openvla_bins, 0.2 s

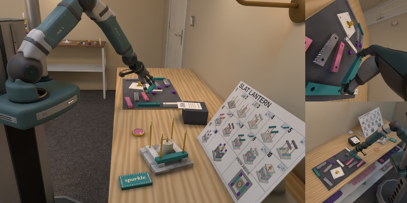R -16 -75 1349, 41 87 27, 23 -39 89, 96, tips 16 -16 120, 21 108 123, 3 114 123. Base. Camera 545, 5 -92 -39

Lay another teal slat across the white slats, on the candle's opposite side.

150 138 87 128 145 135 255 128 128 128 128 128 128 128 127 128 128 128 128
